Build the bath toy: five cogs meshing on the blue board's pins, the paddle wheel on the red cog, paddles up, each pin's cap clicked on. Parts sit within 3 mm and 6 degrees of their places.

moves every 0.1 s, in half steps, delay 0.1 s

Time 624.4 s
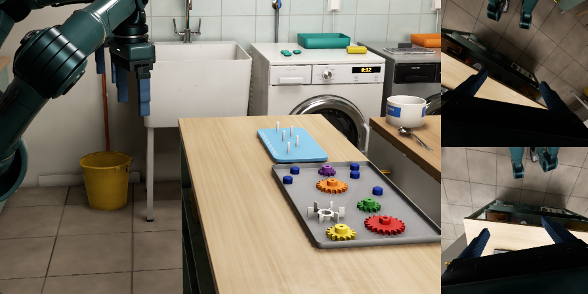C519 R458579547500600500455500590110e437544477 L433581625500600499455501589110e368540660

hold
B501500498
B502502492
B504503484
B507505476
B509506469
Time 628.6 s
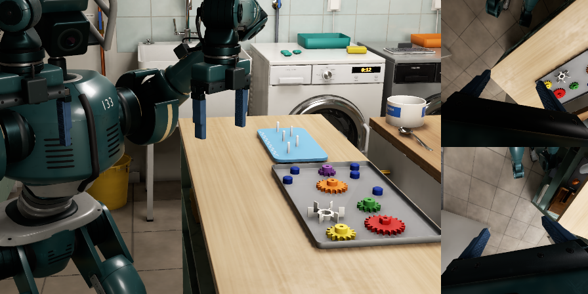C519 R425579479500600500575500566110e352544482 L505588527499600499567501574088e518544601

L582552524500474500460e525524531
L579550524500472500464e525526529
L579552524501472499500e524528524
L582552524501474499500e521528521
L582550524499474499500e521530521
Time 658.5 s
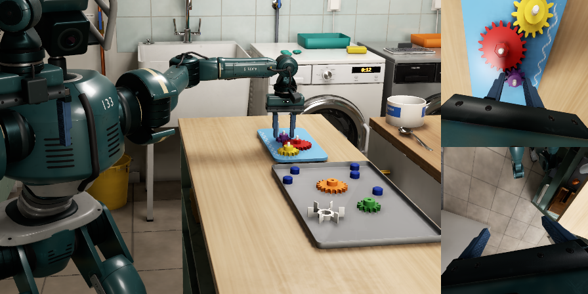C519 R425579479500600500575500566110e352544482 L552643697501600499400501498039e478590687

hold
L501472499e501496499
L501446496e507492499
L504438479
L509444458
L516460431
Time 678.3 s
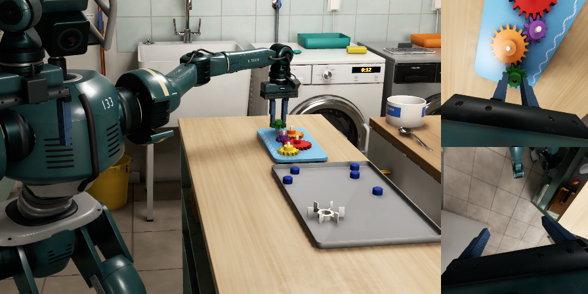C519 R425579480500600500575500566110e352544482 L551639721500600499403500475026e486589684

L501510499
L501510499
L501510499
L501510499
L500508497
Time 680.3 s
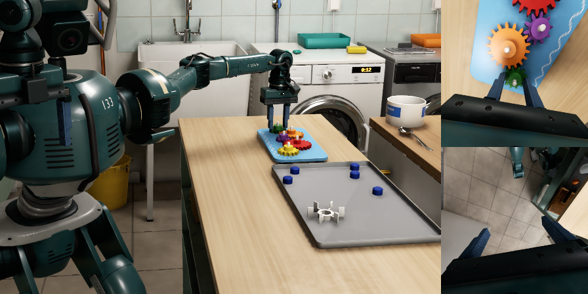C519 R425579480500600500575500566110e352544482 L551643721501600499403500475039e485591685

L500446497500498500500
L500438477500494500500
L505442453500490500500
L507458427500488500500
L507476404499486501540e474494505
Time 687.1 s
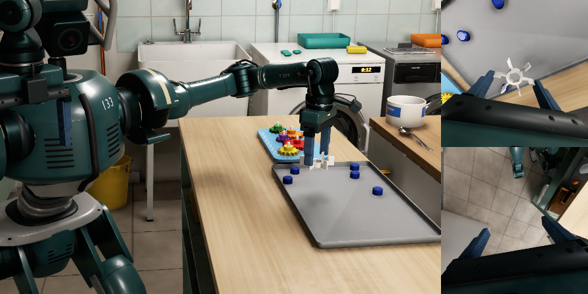C519 R425579479500600500575500566110e352544482 L561627614500600500444500417083e514590667

L502500605500504500500
L500498603500504500500
L499498605501504501500
L500500603500504500500
L502500605500504500500e450492526
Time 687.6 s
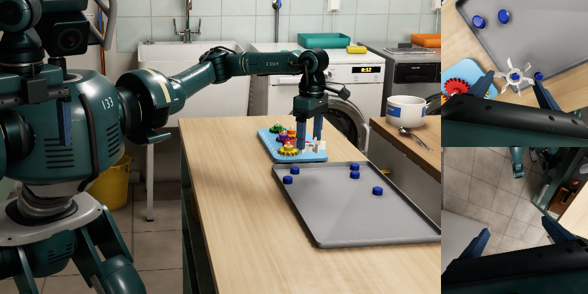C519 R425579479500600500575500566110e352544482 L561627643500600499441499419083e498584678

L502500605501504499500e459498521
L500500603503504500500e463498517
L500500603501504501500
L500502603500504500500
L500504600
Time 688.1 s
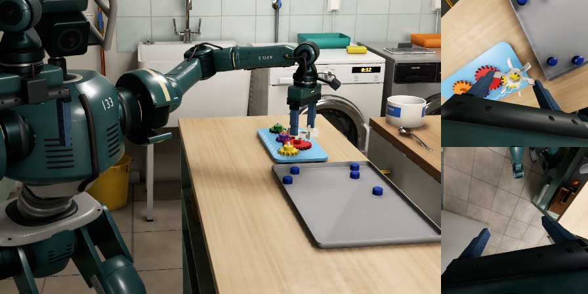C519 R425579479500600500575500566110e352544482 L561628669500600499438499422083e488583683

L499510588501502499500
L499516568503504500500
L500516542
L500516523
L500510508
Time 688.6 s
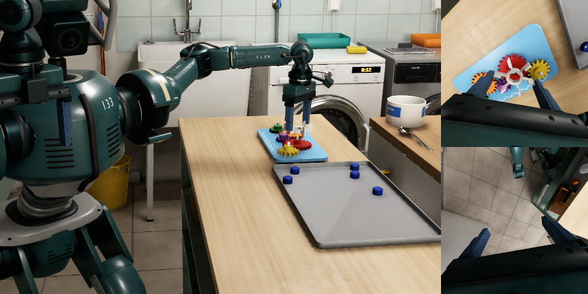C519 R425579480500600500575500566110e352544482 L561632685500600500436500423083e486583683

hold
hold
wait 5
L500502500
L501506499
L501508499e501510501
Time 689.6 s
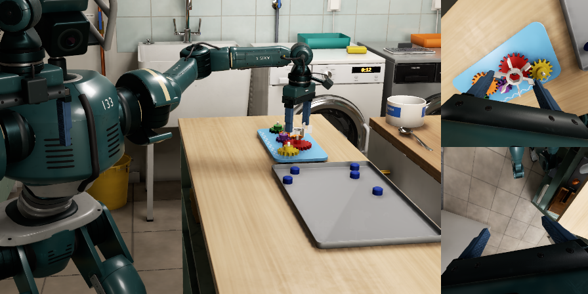C519 R425579479500600500575500566110e352544482 L561632685500600500436500423083e486583683

L501510499
L500510500
L500510500
L500510500499500499500
L500512500
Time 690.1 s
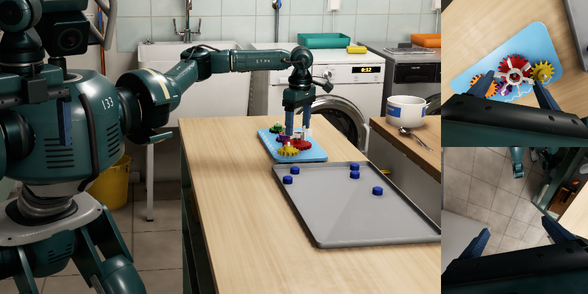C519 R425579479500600500575500566110e352544482 L561635685500600499436500423083e486585684

L499512501
L500510500
L500510500
L500512500
L500512500
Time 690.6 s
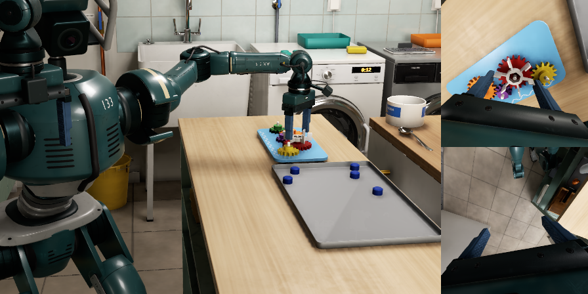C519 R425579479500600500575500566110e352544482 L561638685500600499436500423083e486586684

L500510500
L500508500
hold
hold
L500502500500500500510
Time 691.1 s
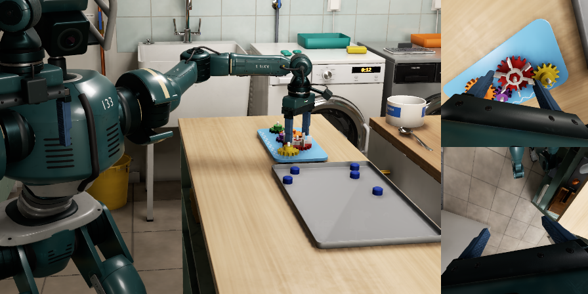C519 R425579479500600500575500566110e352544482 L561640685500600499436500423083e486586684

L500502500500500500509
hold
hold
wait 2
L500480500
L500460494
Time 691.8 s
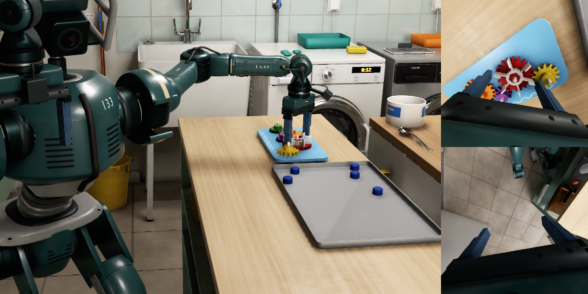C519 R425579480500600500575500566110e352544482 L561639685501600499436500423092e486585684

L496450473500506500500
L491450448500510500500e497492500
L487462421500512500500e500498500
L484478401500514500460
L483492394499516501460
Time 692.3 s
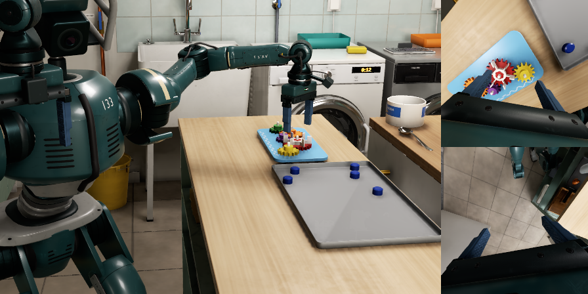C519 R425579480500600499575500566110e352544482 L558628668501600500429500429088e486583684

L481502392499516501460
L482512389499514501460
L481520395500514500468e527508490
L485534419500512500500e527512490
L491542445499510501500
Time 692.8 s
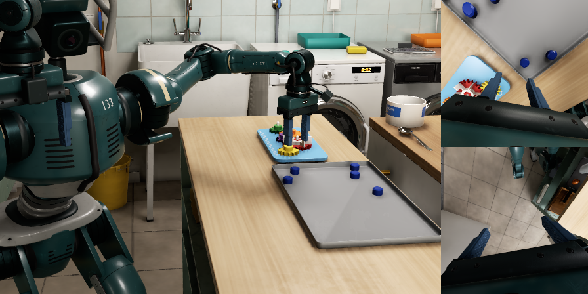C519 R425579479500600500575500566110e352544482 L553633639500600500420500440039e491584681

L495540472499508501500
L497530489
L500514497
L500504500
hold
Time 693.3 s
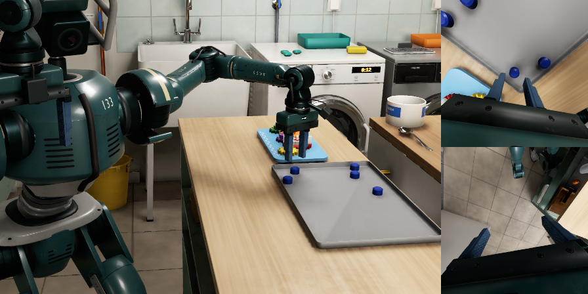C519 R425579479500600500575500566110e352544482 L553638636500600500418500442039e493585681

hold
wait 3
L501514501500502500500
L501528501
L500534500
L499534499
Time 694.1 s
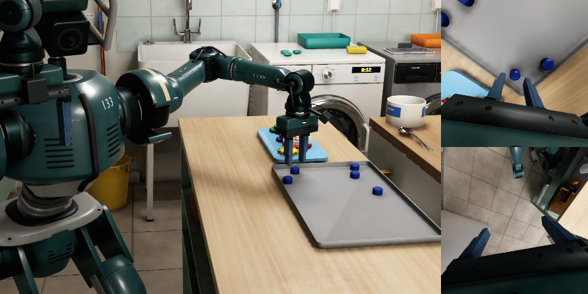C519 R425579480500600500575500566110e352544482 L553644637500600500418500443039e493585681

L500528500
L500518500
hold
L500502500
L500500500500500500461
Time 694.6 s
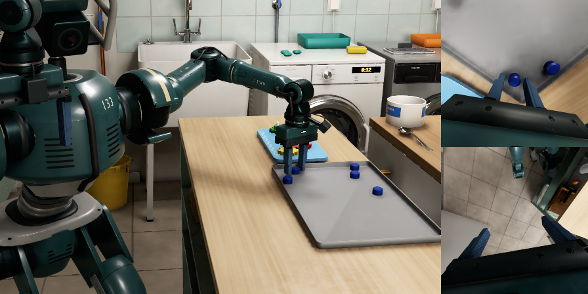C519 R425579479500600500575500566110e352544482 L553648636500600500418500443039e493585681

hold
hold
hold
hold
hold
L501472501e499506501
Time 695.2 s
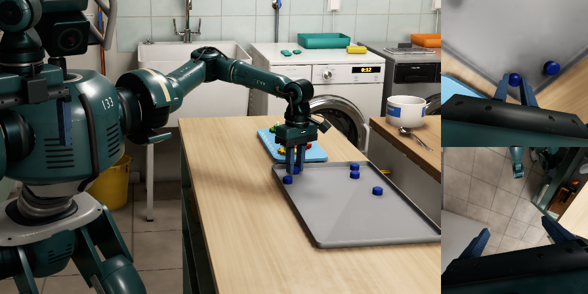C519 R425579480500600500575500566110e352544482 L553648636500600500418499443024e493584681

L500444503
L498430516
L500428534
L501442564
L499460591e459494515
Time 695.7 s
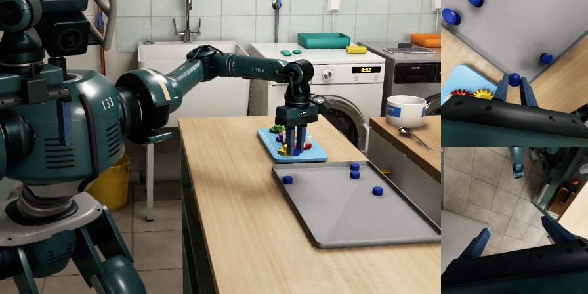C519 R425579479500600500575500566110e352544482 L553632642500600500418500443023e489583682

L497478606e455502516
L497492612
L497498612
L499500610
L499500610
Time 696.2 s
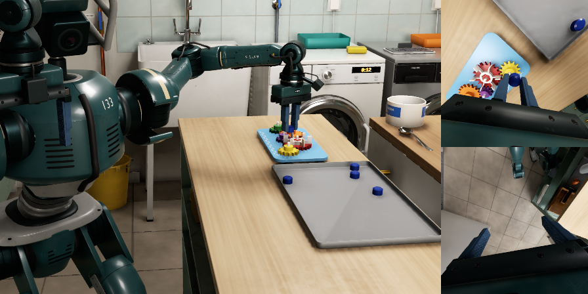C519 R425579479500600500575500566110e352544482 L552628675500600499418499443023e479583685

L496500610e490508504
L496500610
L499500610
L500504609
L499510605
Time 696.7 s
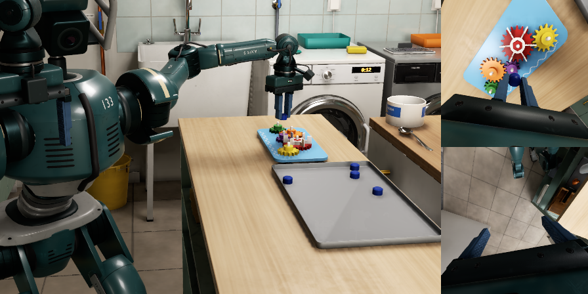C519 R425579480500600500575500566110e352544482 L551628702500600498418499443023e480583685

L498520589
L499528568
L501528538
L503524517
L501514504
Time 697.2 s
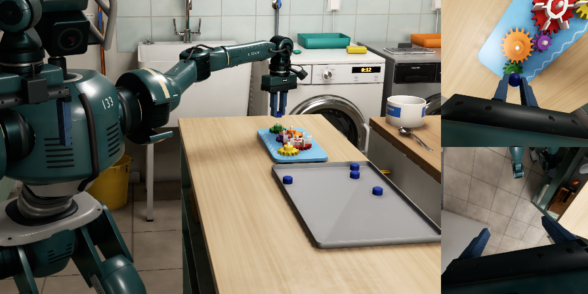C519 R425579480500600500575500566110e352544482 L550634721500600499418500443023e486586684

hold
hold
hold
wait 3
L503502500
L503506500
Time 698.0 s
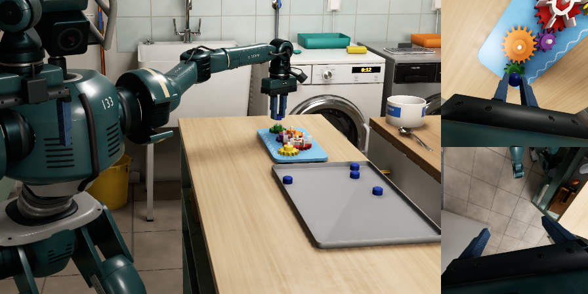C519 R425579479500600500575500566110e352544482 L550635721500600499418500443023e486586684

L503510500
L500510500
L500510500
L500510500
L500512500
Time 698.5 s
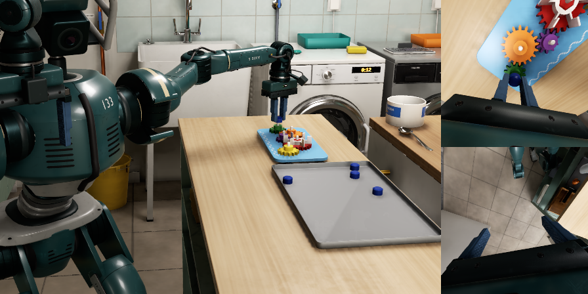C519 R425579480500600500575500566110e352544482 L551638721500600499418500443023e487587684

L500512500
L501512499
L501510499
L501514499
L501516499
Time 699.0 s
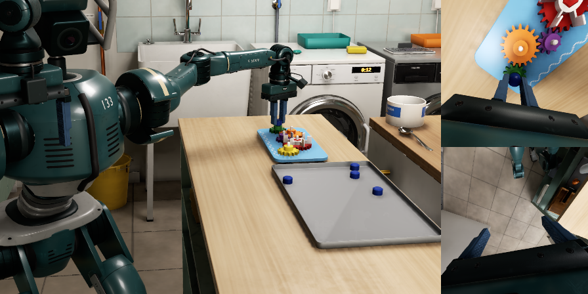C519 R425579479500600500575500566110e352544482 L551640721501600500418500443023e486588684

hold
L501510499
L501506499e504508501
L501502499
L501498499
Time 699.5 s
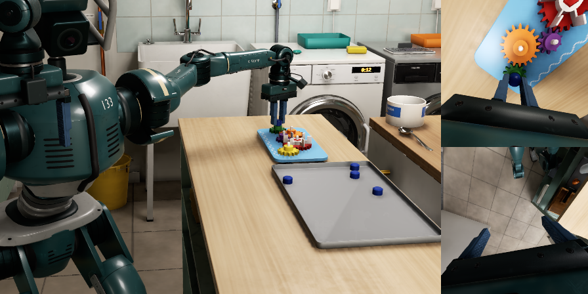C519 R425580479500600500575500566110e352544482 L550640721500600499418500443023e486589684

L501496499
hold
hold
L501498499500500500515
hold
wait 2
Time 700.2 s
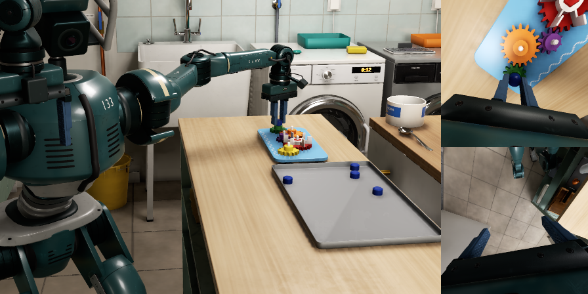C519 R425579480500600499575500566110e352544482 L551640721500600500418500443023e486589684

hold
hold
L499500501
hold
hold
L500478500
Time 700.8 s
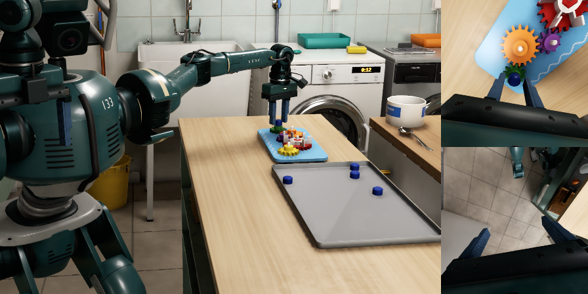C519 R425579479500600500575500566110e352544482 L551639721500600499418500443038e486588684

L501456496
L513450476500502500500
L526456455500506500500
L538472433499508501500
L546486419499508501500
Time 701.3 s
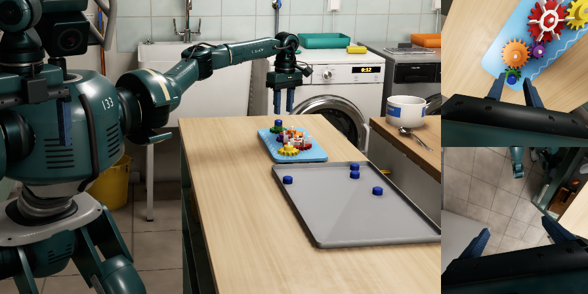C519 R425579480500600499575500566110e352544482 L556628712500600499416500446038e488583683

L549496413500508500500e526506492
L549500413500508500500
L551500411499508499500
L549500410499508499500
L548502411500508500500
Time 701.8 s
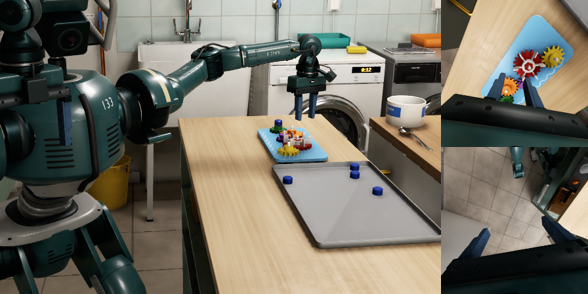C519 R425579480500600499575500566110e352544482 L570627688500600499412500453038e497584679

L549502413500508500500
L549502413499508499500
L549502413499508499500e554524467
L548502411500508500500
L549504410500508500500
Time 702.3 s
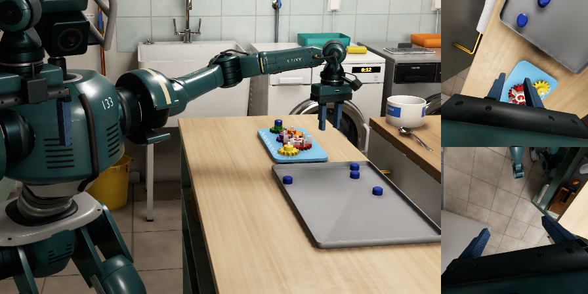C519 R425579480500600499575500566110e352544482 L584627663500600499408500460038e511588670

L548514414500508500500
L545524420500506500500
L536536437500506500500
L523542458500506500500
L513536479
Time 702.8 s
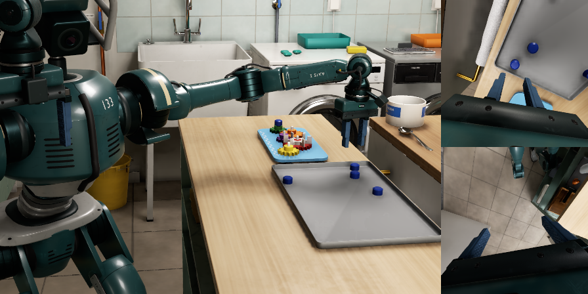C519 R425579479500600500575500566110e352544482 L594635644500600499406499466038e523595658

L504526493499502499500
L500514500
L500504500
hold
hold
hold
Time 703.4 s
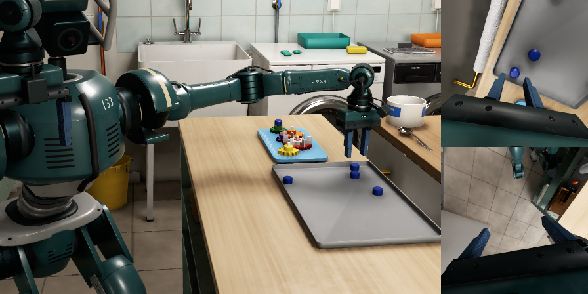C519 R425579479500600500575500566110e352544482 L595638643500600499406500466038e522595658

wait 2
L500512500
L500526500501502499500
L500534500
L500532500
L499526499
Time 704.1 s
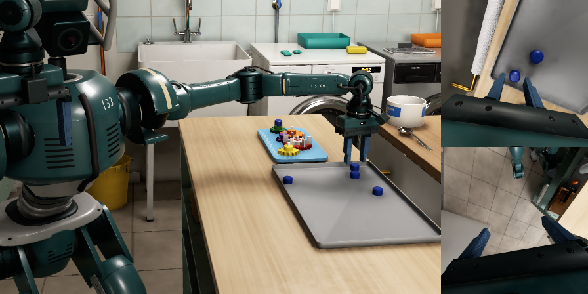C519 R425579480500600500575500566110e352544482 L595645643501600499406500467038e522595659

L500516500
L500508500
hold
hold
L500500500500500500462
hold
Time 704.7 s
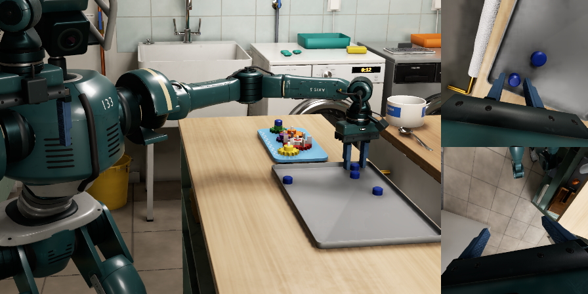C519 R425579479500600500575500566110e352544482 L595647643501600499406500467038e522595659

hold
hold
hold
hold
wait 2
L500472500
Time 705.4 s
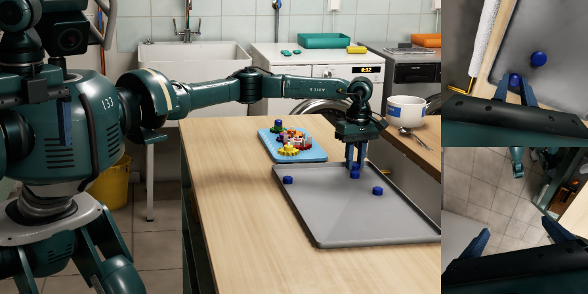C519 R425579480500600500575500566110e352544482 L595647643501600499406500467024e522595659

L501444501
L494432511
L487434524
L475444549
L464460572
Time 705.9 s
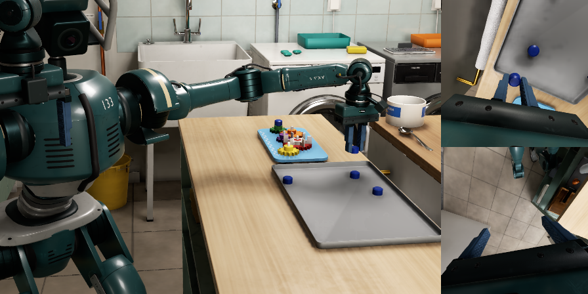C519 R425579479500600500575500566110e352544482 L593632647501600499405501467024e520592662

L457476584
L454490587e453476546
L455496589
L455498589
L455498589
